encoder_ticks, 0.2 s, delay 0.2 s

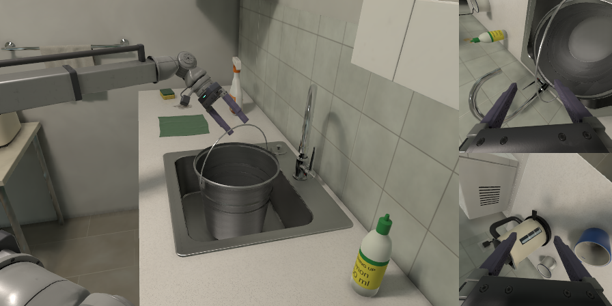R joints 83 18 2 0 -50 -72, 124 -740 198, 8 -64 -77, 22 76 -61, 80. L joints -22 214 188 44 -70 3, 813 -307 220, 8 -73 -68, 22 67 -70, 80. Torso joints 802. Camera 38 -740 628, 75 44 -50, 52 -86 2
2988,18,2,2049,1481,1234,80,1797,214,188,2547,1257,2083,80,802

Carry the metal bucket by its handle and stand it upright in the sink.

2988,18,2,2049,1481,1234,80,1867,196,170,2664,1207,2034,80,802
